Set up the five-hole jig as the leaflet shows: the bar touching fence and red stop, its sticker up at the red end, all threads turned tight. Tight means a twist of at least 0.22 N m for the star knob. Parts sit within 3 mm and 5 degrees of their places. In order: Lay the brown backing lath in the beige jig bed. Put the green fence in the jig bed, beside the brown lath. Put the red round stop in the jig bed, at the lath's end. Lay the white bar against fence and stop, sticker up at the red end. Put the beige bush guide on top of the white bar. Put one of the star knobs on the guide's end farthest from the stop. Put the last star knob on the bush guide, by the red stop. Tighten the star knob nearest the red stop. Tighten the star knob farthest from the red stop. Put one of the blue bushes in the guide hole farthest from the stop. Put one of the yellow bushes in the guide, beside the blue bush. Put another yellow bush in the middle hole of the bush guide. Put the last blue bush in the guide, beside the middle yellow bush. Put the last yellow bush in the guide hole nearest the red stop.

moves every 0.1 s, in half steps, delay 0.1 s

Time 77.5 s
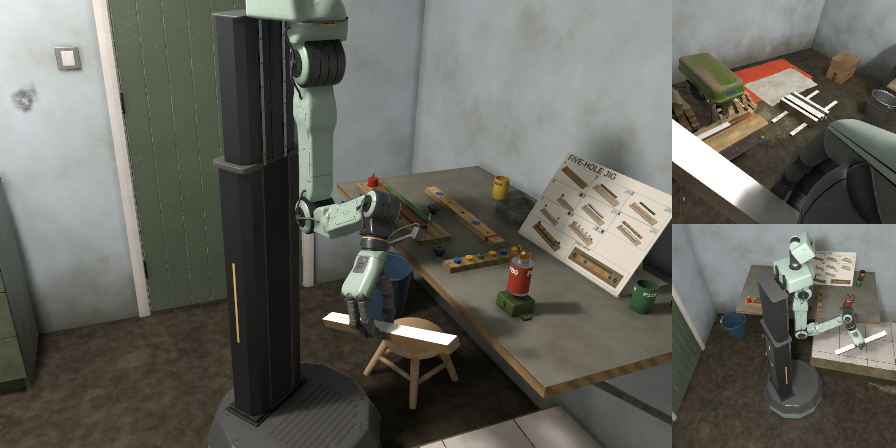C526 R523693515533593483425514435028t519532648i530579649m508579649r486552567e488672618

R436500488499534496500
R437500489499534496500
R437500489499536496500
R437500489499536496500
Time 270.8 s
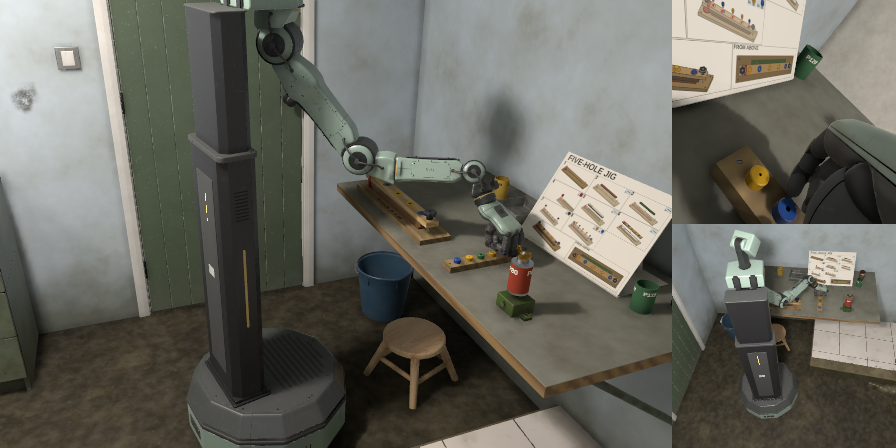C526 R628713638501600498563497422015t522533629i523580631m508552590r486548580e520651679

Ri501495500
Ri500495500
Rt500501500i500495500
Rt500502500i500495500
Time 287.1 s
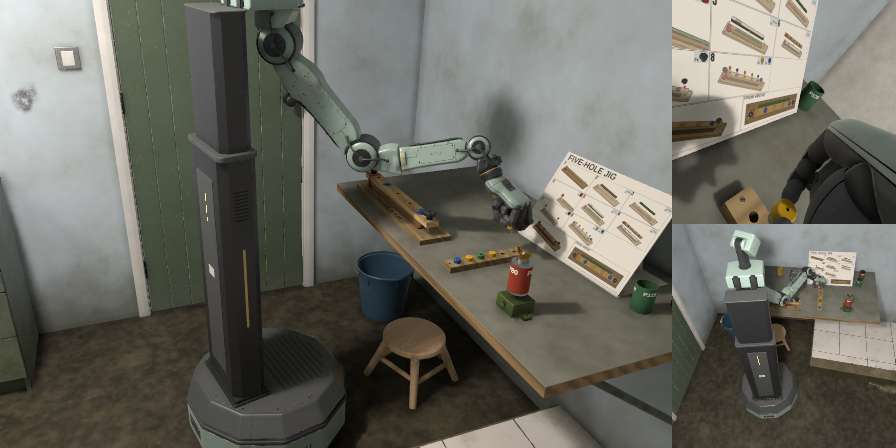C526 R630692647503600498573496432007t523537628i524572630m508554576r486552568e518653682

R433464554500468503500
R427468562500462503500
R424472565501460502500
R422476566501460502500
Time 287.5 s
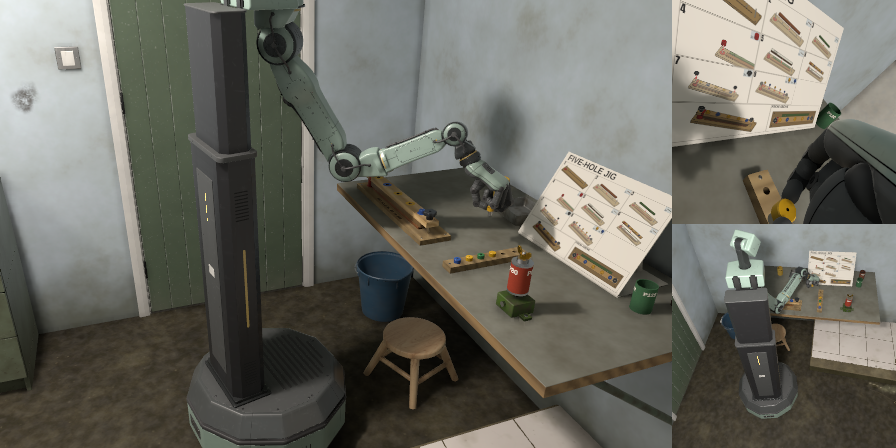C526 R615684659503600497588496453007t523537628i524572630m508554576r486552568e504662685

R422482566501460502500
R422484566503460503500
R422488566503460503500
R420492567501460502500
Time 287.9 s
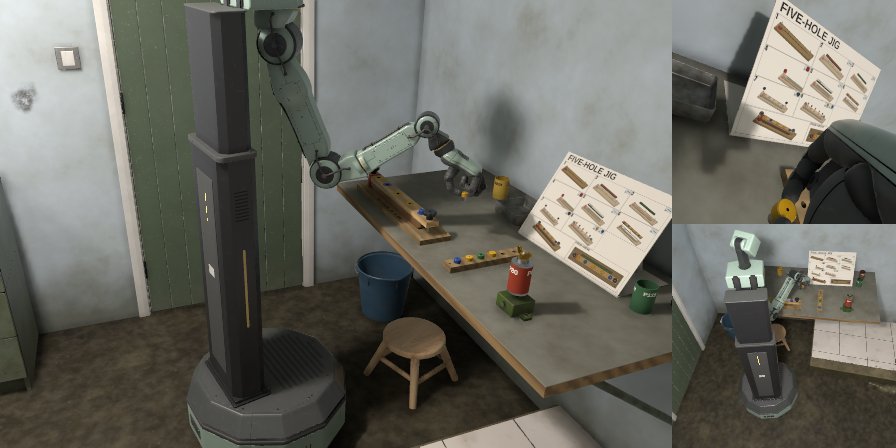C526 R598680674504600498598496481007t523537628i524572630m508554576r486552568e490668688

R419494565500460503500
R419500565501460504500
R420508567503460503500
R425518563501464502500
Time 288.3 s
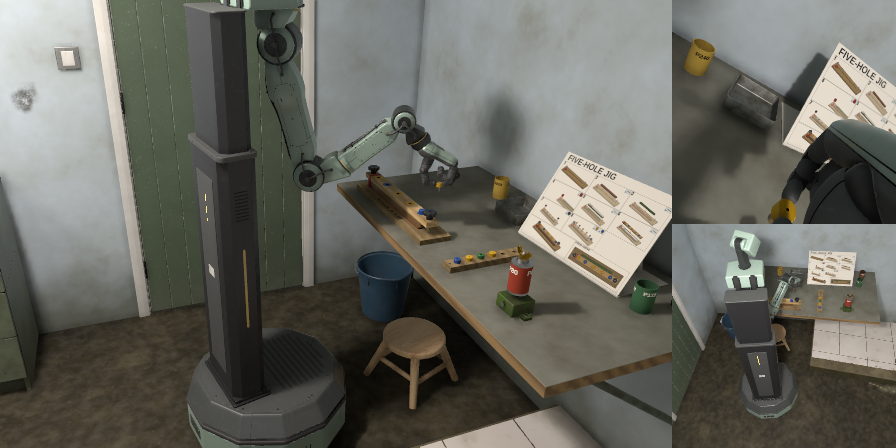C526 R580679688503600499599497511007t523537628i524572630m508554576r486552568e476671691

R431530558501468502500
R445542547501472502500
R464552532501480502500
R480554516503490503500
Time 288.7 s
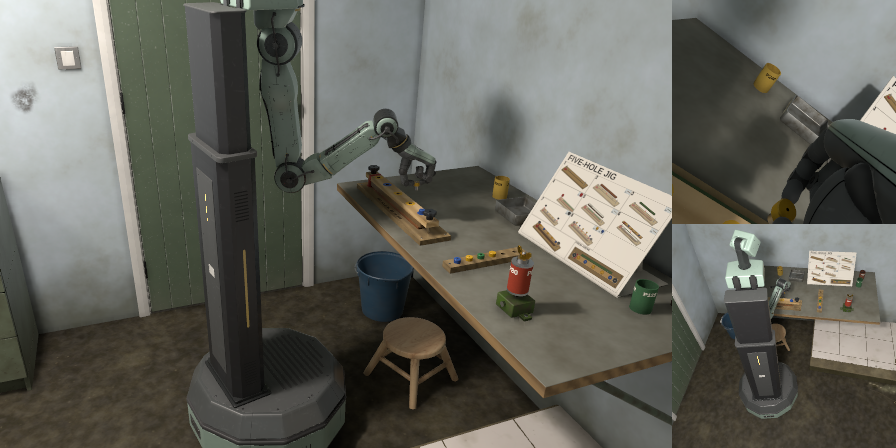C526 R567686700504600499594497533007t523537628i524572630m508554576r486552568e462672692

R492546506
R498532501
hold
hold
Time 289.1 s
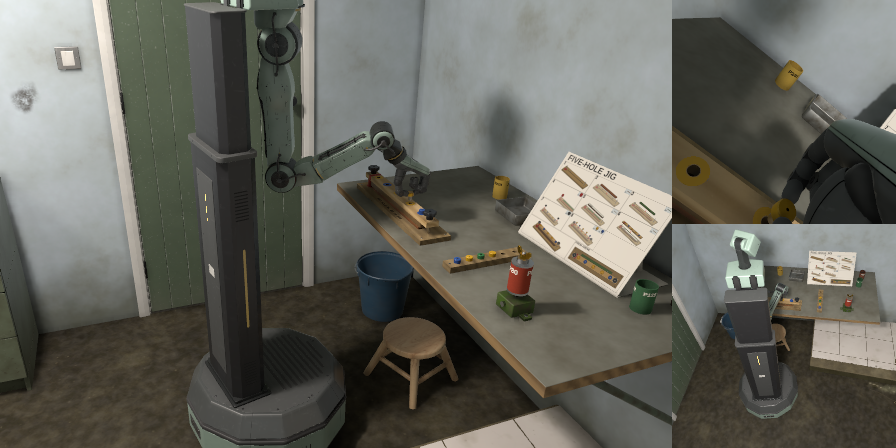C526 R565695701502600500593498536007t523537628i524572630m508554576r486552568e459672693

hold
R500500500
R500502500
R502504499502500499500
R503506500
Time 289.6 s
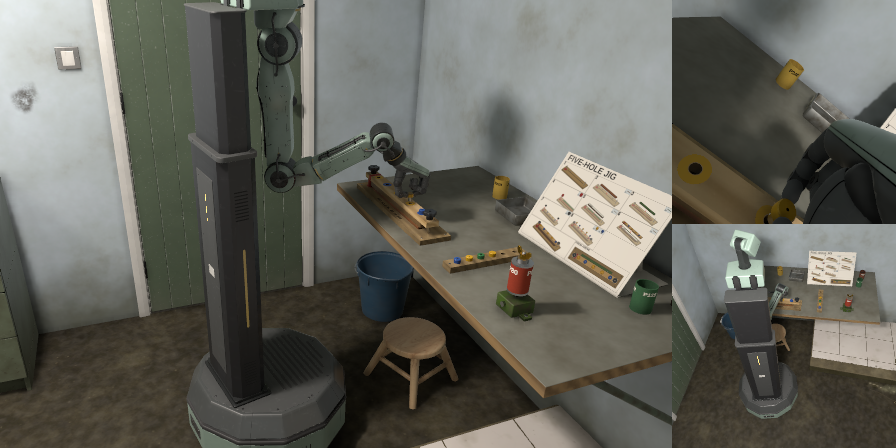C526 R565695701502600500593498535007t523537628i524572630m508554576r486552568e458672693

R500506500
R500506500
R500506500
R500506500
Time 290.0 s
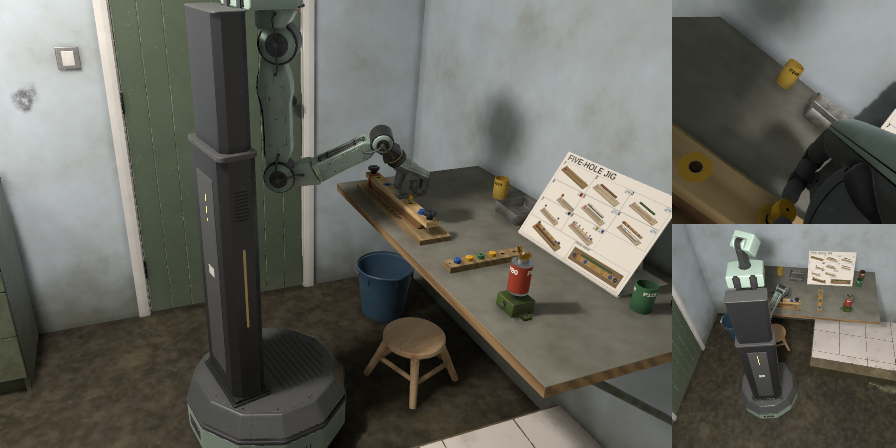C526 R565696701503600501593497535007t523537628i524572630m508554576r486552568e458672693

R500504500
R500502500
hold
hold
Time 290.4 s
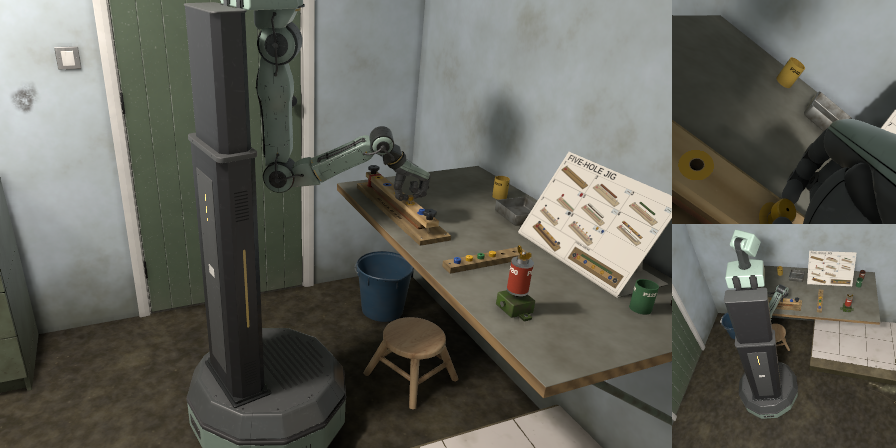C526 R565697701503600501593497535007t523537628i524572630m508554576r486552568e457672693

R500506500499500498500
R500510500
R500512500
R500510500499500498500
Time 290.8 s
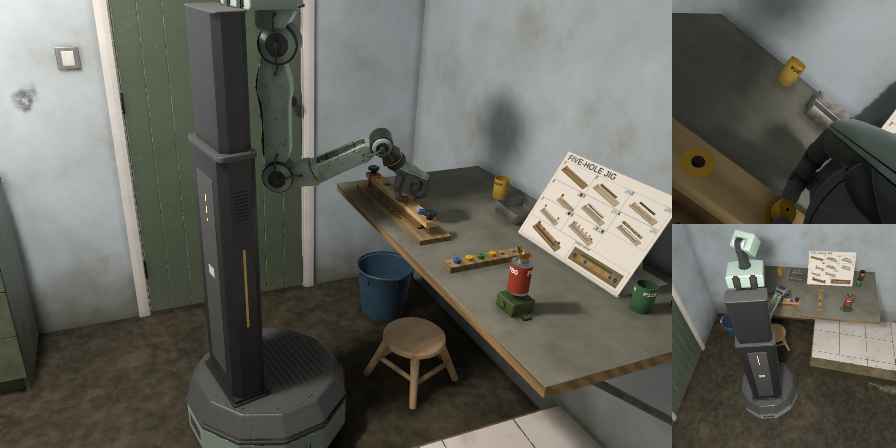C526 R565699701504600500593497535007t523537628i524572630m508554576r486552568e457672693

R500506500
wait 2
Rt501505498i501495498
Rt500502499i500498499
Rt500499500i500501500
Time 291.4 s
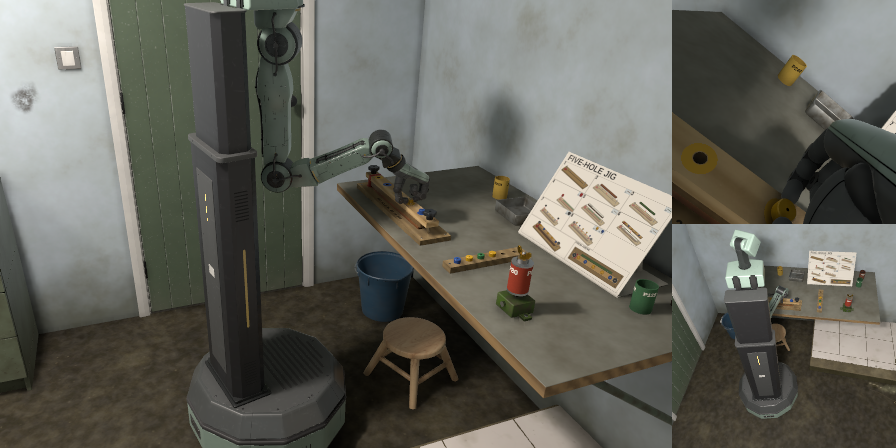C526 R565700701504600500593496536007t523537628i524572630m508554576r486552568e456672693

hold
Rt500499500
Rt500499500i500501500
Rt500497500i500503500
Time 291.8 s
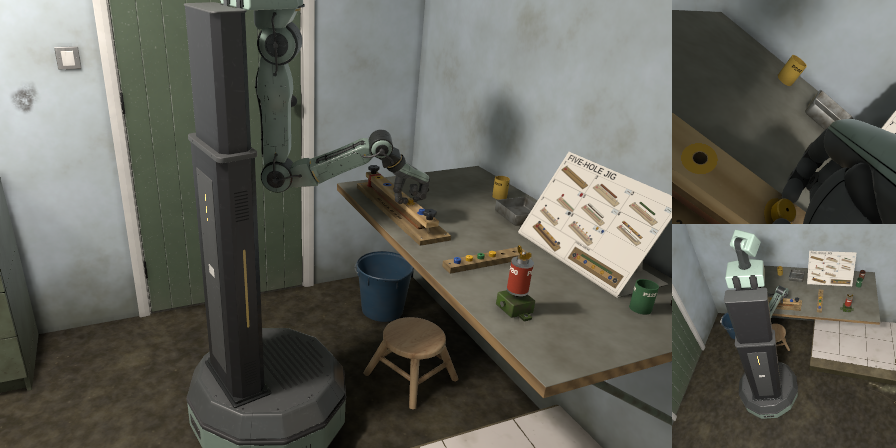C526 R565700701504600500593496535009t522536628i524574630m508554576r486552568e456672693

Rt500492502i499508500m500499504r500499503
Rt500495500m500499507r500499506
Rt500498500m500500507r500499506
Rm500500507r500499506
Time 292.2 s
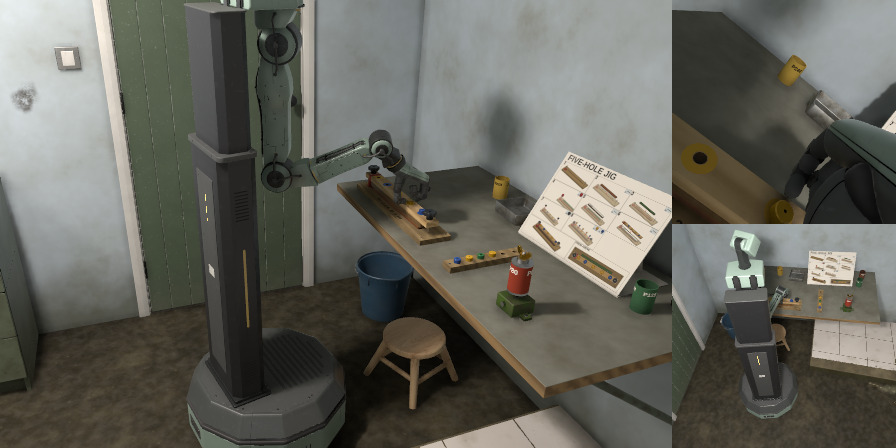C526 R565700701504600500593496535019t522530629i523582630m508553582r487551573e456672693

Rm500500506r500498505
Rm500499505r500498505
hold
hold
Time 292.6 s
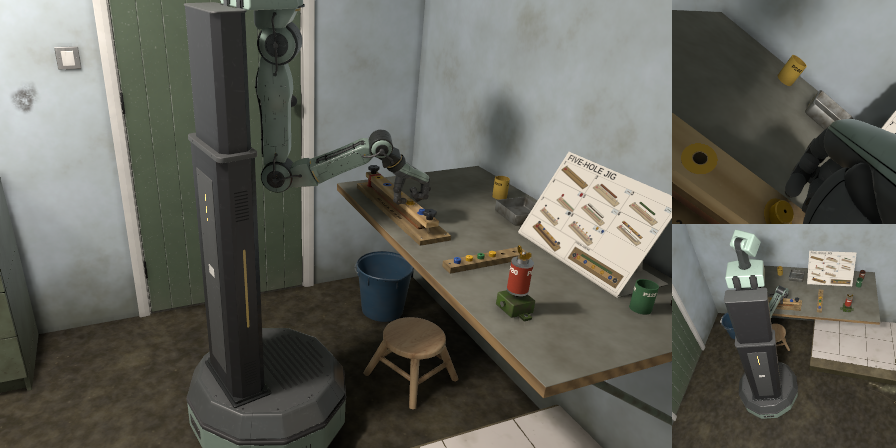C526 R565700701504600500593496535018t522530629i523582630m508552589r487548580e456672693

Rm500500501
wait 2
R499484498
R499466498
R503448497
R507438492500504500500
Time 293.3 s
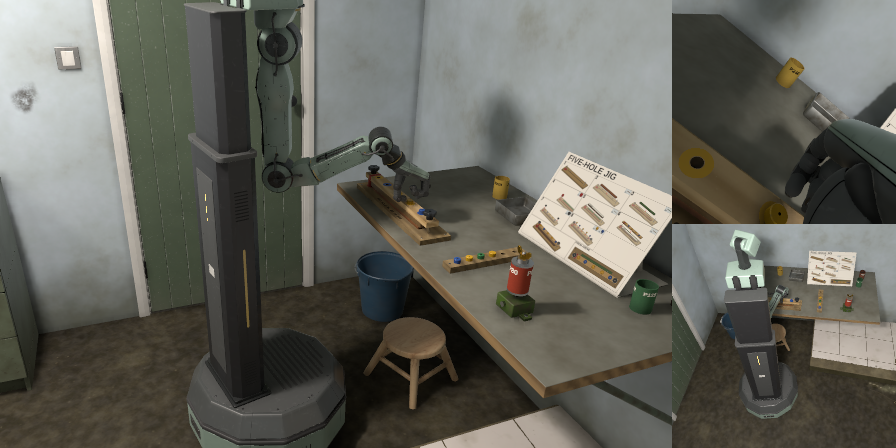C526 R565695701504600500593496535018t522530629i523582630m508552590r487548580e458672693

R520434476500514500500
R534440459501524502500
R547452444501532502500
R555462432500536500500
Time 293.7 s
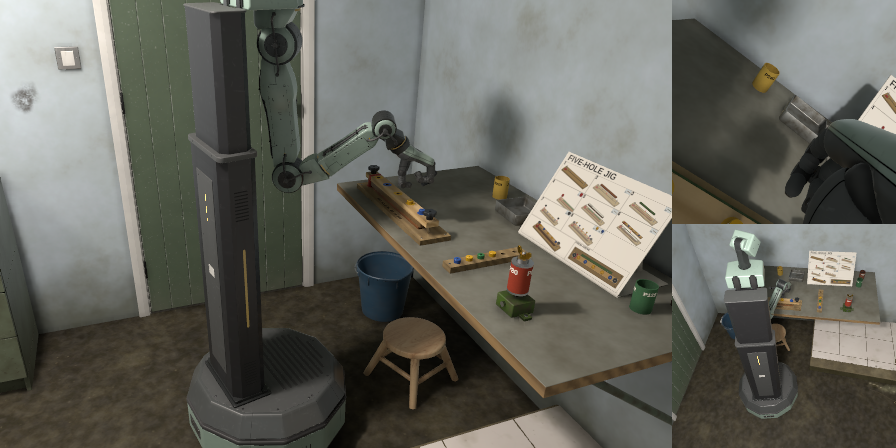C526 R569683696504600500597496526018t522530629i523582630m508552590r487548580e467672692

R559474424500538500500
R562484421500540500500
R565490422500542500500
R565494422498544501500
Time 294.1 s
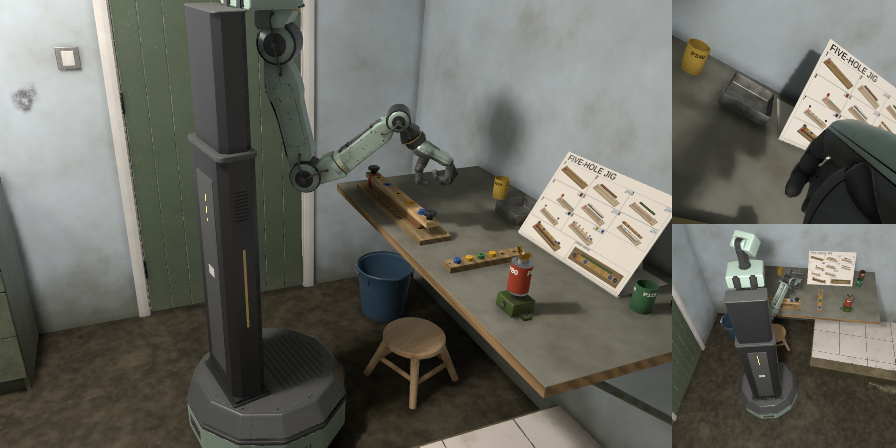C526 R584676678504600500600496493018t522530629i523582630m508552590r487548580e484669688

R564500420497544500500
R562504421499542498500
R564508423499542498500
R565512422497542500500
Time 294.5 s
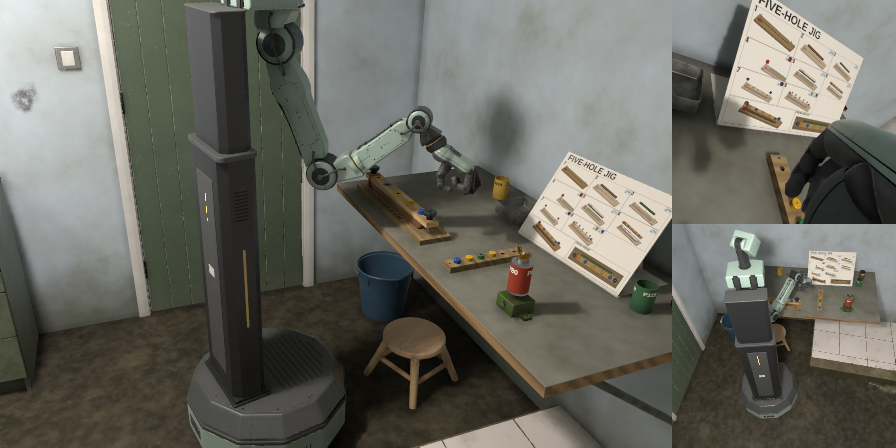C526 R598676660503600500592497461018t522530629i523582630m508552590r487548580e497665684

R564520423497542500500
R560528425499540498500
R557538431499536498500
R551548438499532498500
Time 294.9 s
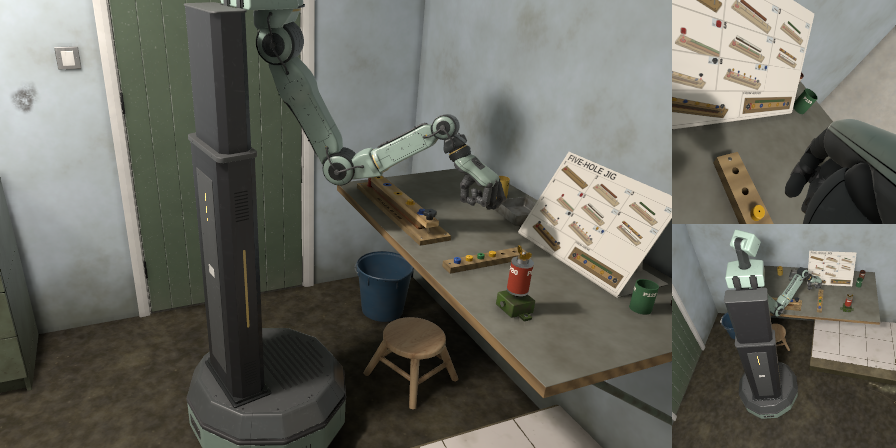C526 R611681643502600499576498435018t522530629i523582630m508552590r487548580e510658679

R537558457497526497500
R521564475497518497500
R510556490
R503542497
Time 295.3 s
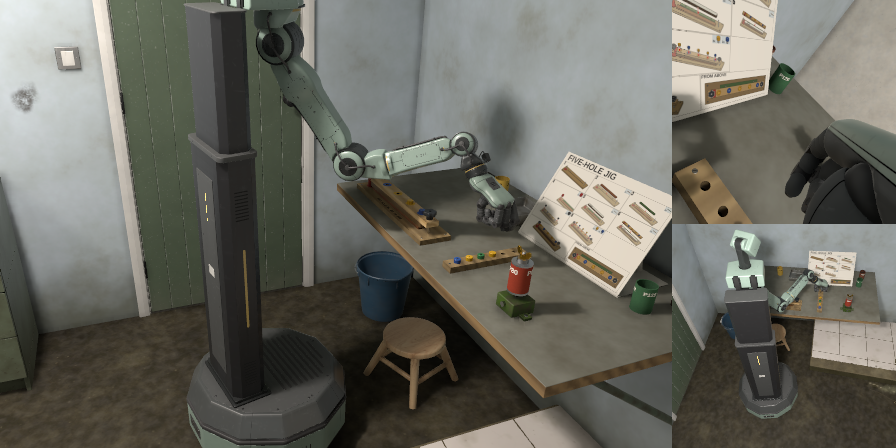C526 R618692634502600499563498423018t522530629i523582630m508552590r487548580e514655678

R500526503
hold
R500500503500500500500
hold
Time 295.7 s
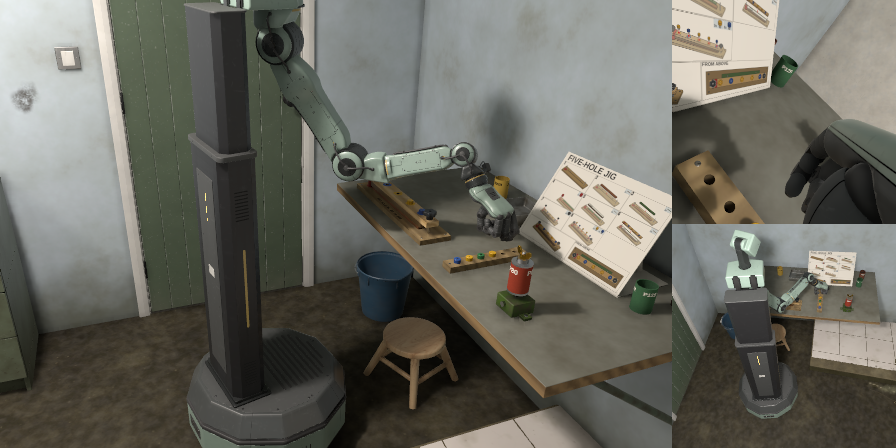C526 R619697634502600498563497422018t522530629i523582630m508552590r487548580e513656678

R500502500
R500514500
R498526501
R497538503
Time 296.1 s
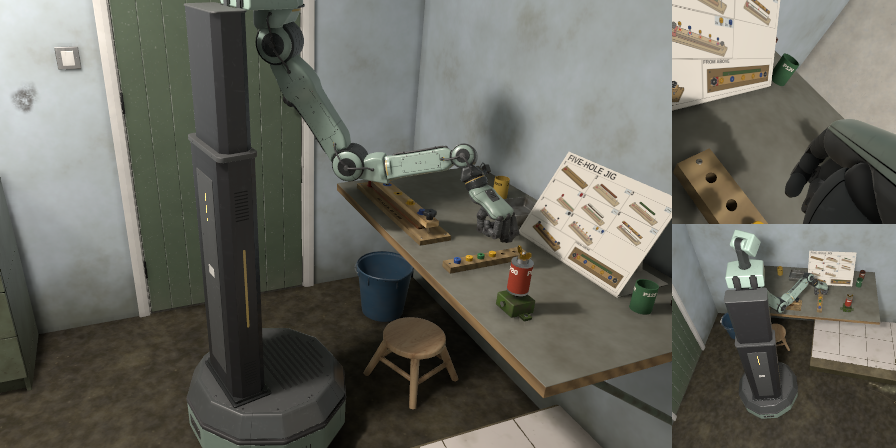C526 R619700634502600498563497422018t522530629i523582630m508552590r487548580e513656678

R497546503498500501500
R498544501
R498536501500500500500
R498528501
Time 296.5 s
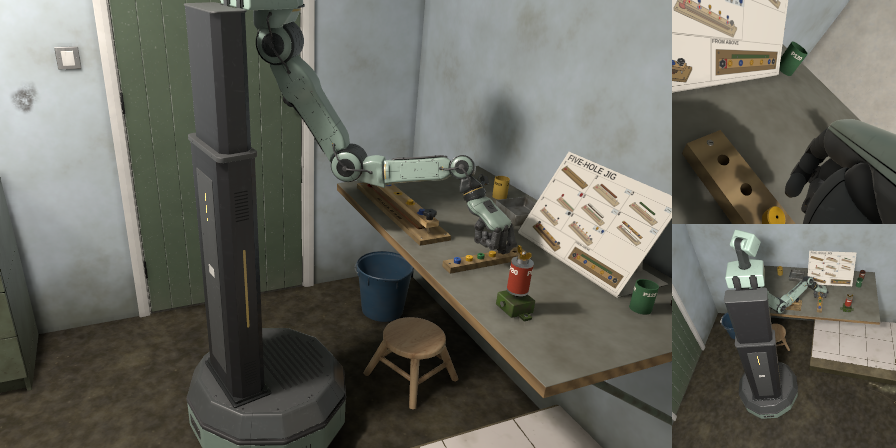C526 R618709634501600498563497422018t522530629i523582630m508552590r487548580e512657679

R499522498
R500512500
hold
hold
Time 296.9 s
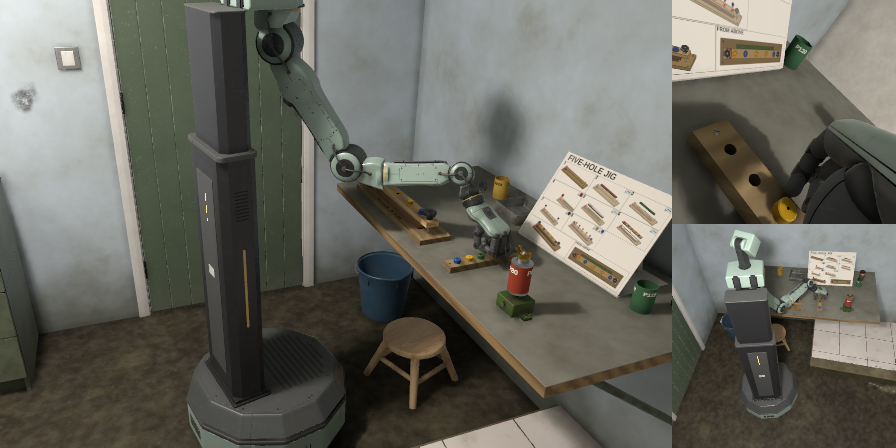C526 R618713634501600498563497422018t522530629i523582630m508552590r487548580e512657679

Rt500502500i500498500
Rt500505500i501495500
hold
Ri501495500
Rt500502500i500495500
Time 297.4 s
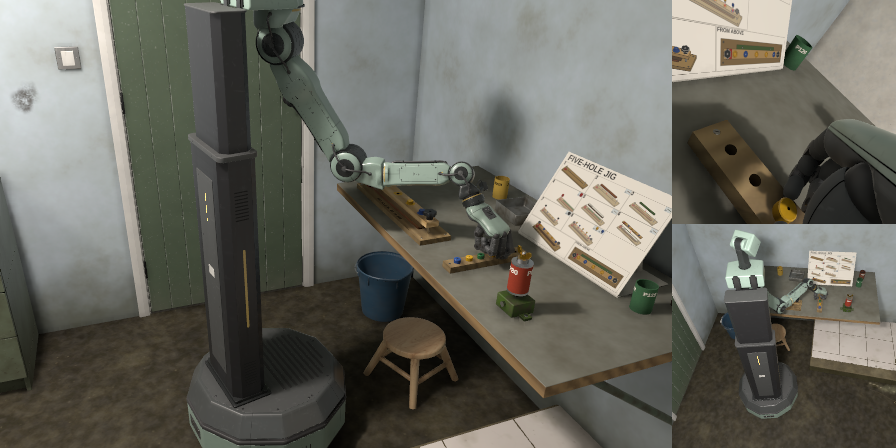C526 R618713634502600498563497422011t522535629i524577630m508552590r487548580e512657679

Ri500495500
Rt500502500i500498500
Rt500503500i500501500
Rt500500499i500498499
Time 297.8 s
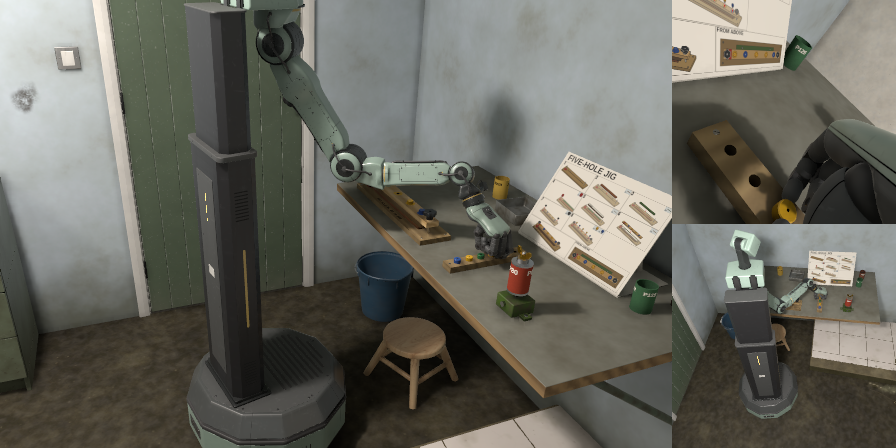C526 R618713634502600498563497422008t522537629i524575631m508552590r487548580e512657679

Rt500502498i501495498m500500498r500500498
Rt500504498i501492497m500499496r500500496
Rt500506498
Ri501493497m500500496r500500496
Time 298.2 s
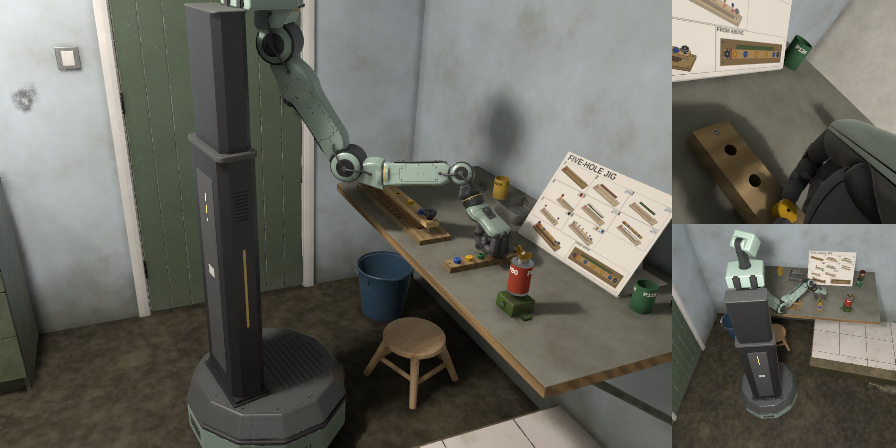C526 R618713634502600498563497422006t522537628i524572630m508552586r487548576e512657679

Rt501507497i501493497m500500496r500500497
Rm500500496r500500497
Rt501506498m500500496r500501497
Rm500500496r500501497
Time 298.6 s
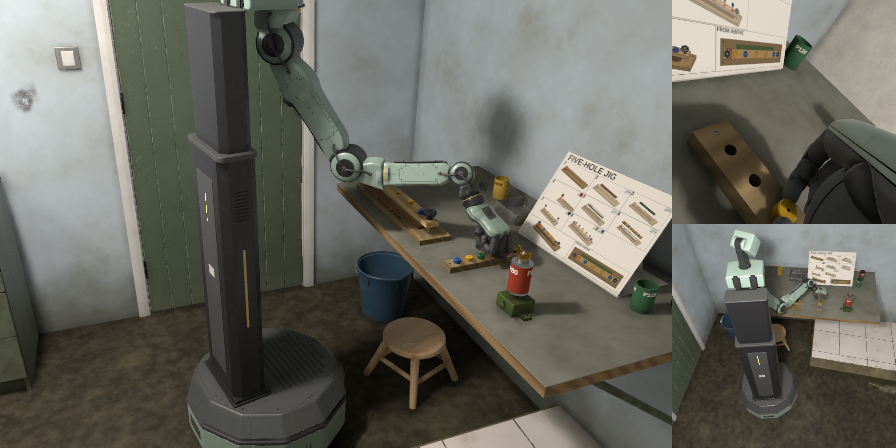C526 R618713634501600498563497422005t522538628i524573630m508552581r487549572e512657679

hold
Rm500501497r500501497
hold
hold
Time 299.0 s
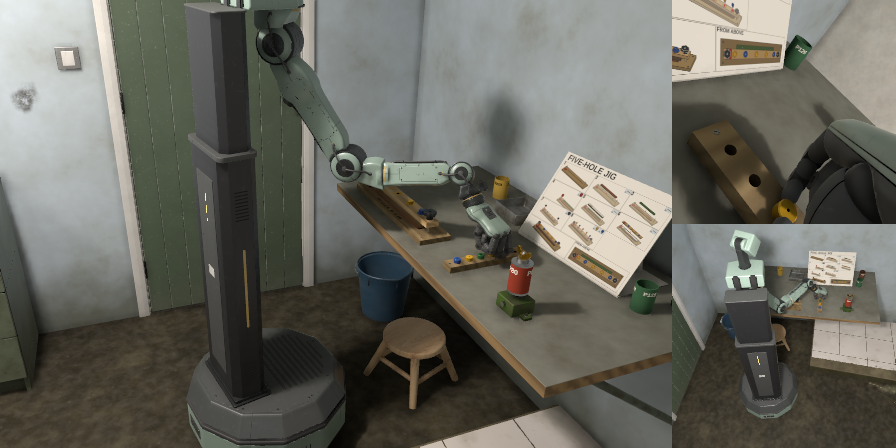C526 R618713634502600498563497422006t522538628i524573630m508552578r487550569e512657679

Rm500501498r500502499
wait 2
R500490500
R500482500
R500476500
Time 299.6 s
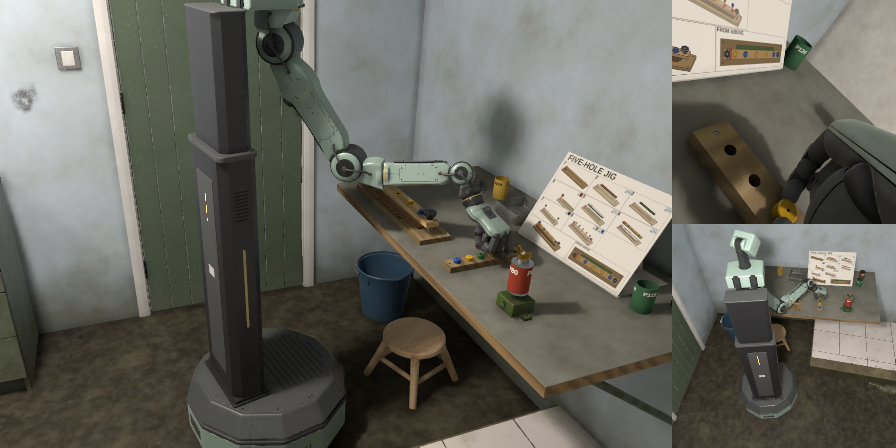C526 R618712634501600498563498422006t522538628i524573630m508554575r487552568e512657679

R498476501
R498466501
R497454505
R487442519500492500500
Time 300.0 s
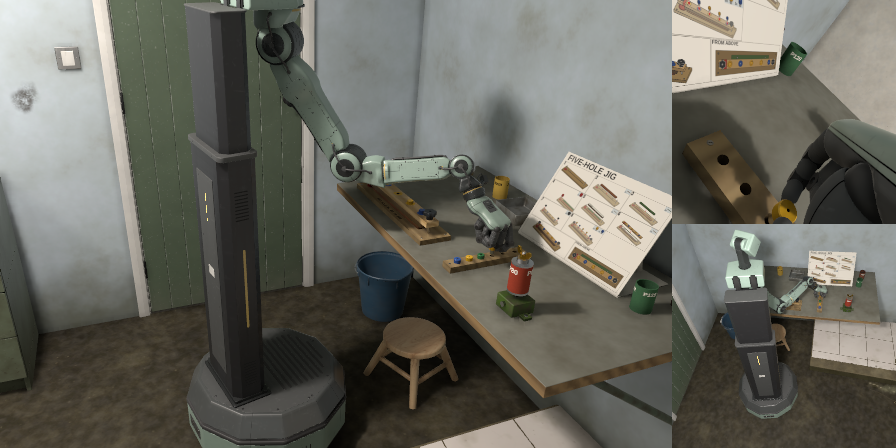C526 R618705635502600498563497422006t522538628i524572630m508554575r487552568e512657679

R475438536500484500500
R462440554501476502500
R452446567501472502500
R446456577501470502500
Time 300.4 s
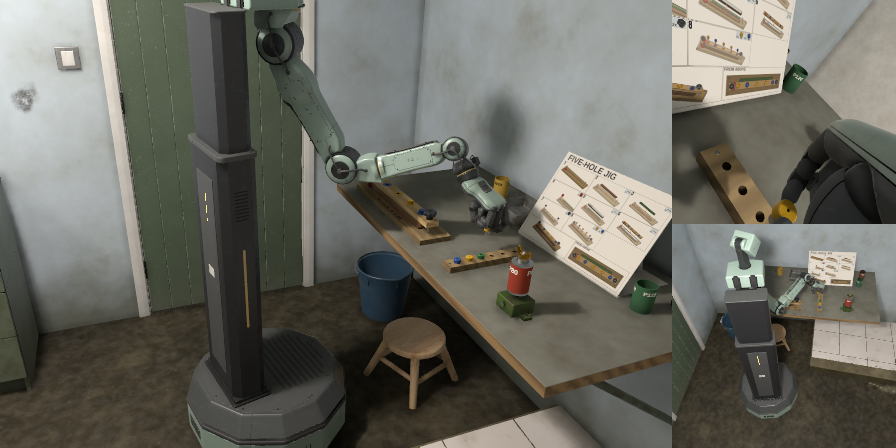C526 R613693642502600498571497430006t522538628i524572630m508554575r487552568e507660681

R445464581500466503500
R443472582501466502500
R441476583501466502500
R440480585501464502500
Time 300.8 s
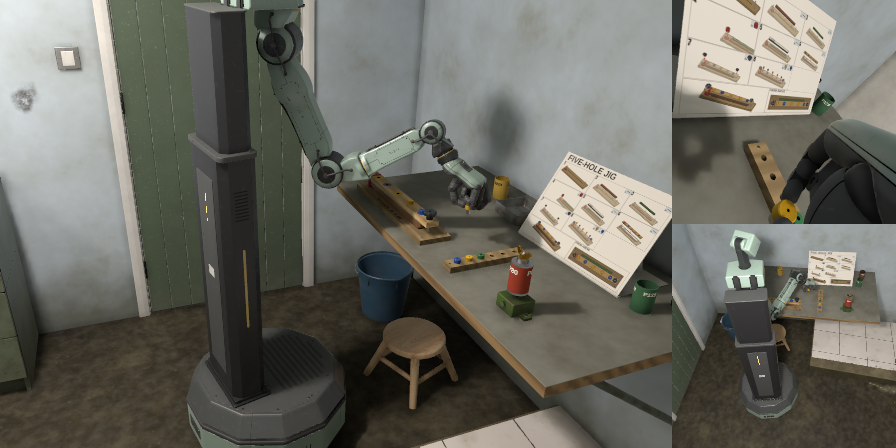C526 R599684662503600498588497452006t522538628i524572630m508554575r487552568e492667687

R441482586501464502500
R440486585501464502500
R440488585501464502500
R441490586501464502500
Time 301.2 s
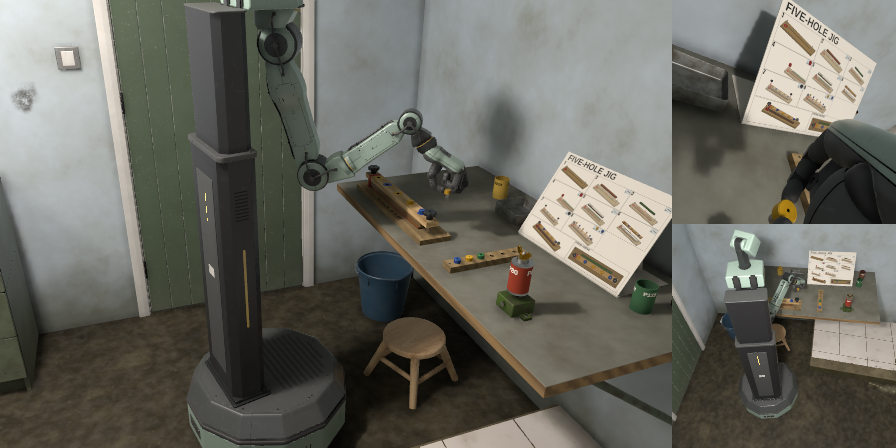C526 R586680680503600498597496477006t522538628i524572630m508554575r487552568e480670691

R441492586503464503500
R441496586503464503500
R441500586501464502500
R440506588501466502500
